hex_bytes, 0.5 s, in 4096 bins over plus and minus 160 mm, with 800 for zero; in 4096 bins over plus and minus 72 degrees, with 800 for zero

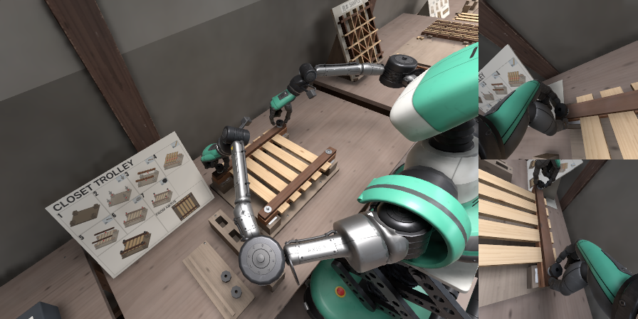R 111 625 781, 0 100 1, -99 0 -15, 22, tips 15 21 124, 15 72 126, 7 43 72, -10 40 62, -21 39 56. L -138 625 550, 0 100 0, 88 0 -47, 21, tips 15 -21 124, 15 -72 126, 7 -43 71, -10 -40 62, -21 -39 57. Base. Camera 758, -7 73 68, 99 10 0

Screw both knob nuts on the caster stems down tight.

7FE7FF7FA7FA7FE357E0280D8447FF8037997FC7F77FC81D8007FB8137F97FF8317FD8027FD808803358E248007B57FB8028607FC7F380281B8017FF8377FE7FE814800800800
